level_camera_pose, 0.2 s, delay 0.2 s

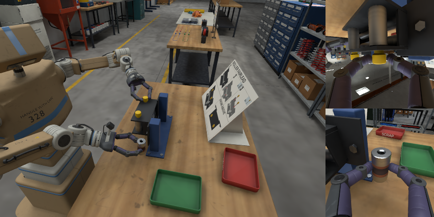R -81 541 510, 96 28 7, 7 0 -100, 26, tips 0 -20 145, 0 23 146. L -73 467 753, 47 40 -78, 86 -1 52, 26, tips 0 21 146, 0 -22 146. Base. Camera 627, 1 57 82, 100 -3 0
R480635377596528507507500400026t500500500i500500500 L482617438547540422586499552026t500500500i500500500 B500500500

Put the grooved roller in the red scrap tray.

R498635363596528501501500400012t500526487i500460479 L480614442547541422586499552060t500518500i500483500
